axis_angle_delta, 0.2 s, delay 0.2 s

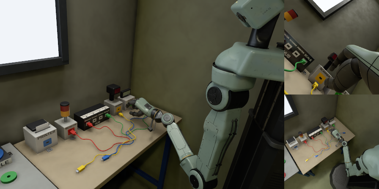R 509 -353 82, 72 -44 -54, 56 -10 82, 14, tips 20 33 149, 21 80 150, 8 52 90, -13 48 80. Base. Camera 283 722 666, 14 -91 -40, -98 -19 10

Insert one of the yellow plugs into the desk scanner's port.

position: 0.4 0.0 -0.3; rotation: 0.62 -0.41 -0.67 13.9; gripper: 1.4; thumb: 0.0 0.0 0.0; index: 0.0 0.0 0.0; middle: 0.0 0.0 0.0; ring: 0.0 0.0 0.0
base: 0.0 0.0 0.0
